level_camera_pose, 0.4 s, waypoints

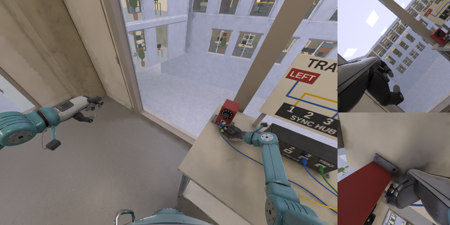R 319 556 434, -65 -8 76, -5 100 7, 9, tips 15 33 125, 24 57 126, 6 57 126. L -291 352 347, 24 82 52, -50 56 -66, 16, tips 17 -25 107, 17 -68 108, 6 -43 74. Base. Head 0 46. Camera 605, 0 72 70, 100 0 0
R580639359435492576495600507009t500500500i500500500m500500500 L427588337524582552450556434016t500500500i500500500m500500500 B500500500 E500500

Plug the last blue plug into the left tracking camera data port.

R581638360435492576495600507000t503524491i497489496m499488494 Lm500500499
